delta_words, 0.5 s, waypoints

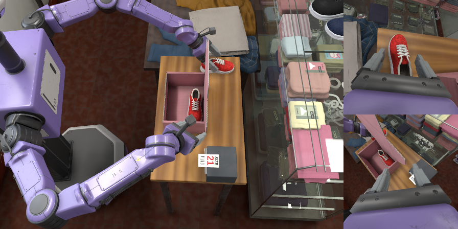R 26 930 429, 44 69 57, 79 0 -62, 62. L 146 1150 869, 67 70 -25, -22 -14 -96, 83. Camera 1196, -4 88 47, 100 5 0

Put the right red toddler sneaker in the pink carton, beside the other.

R left 1 up 1 tipaway 0 L right 12 down 14 near 5 tipaway 0 close 40
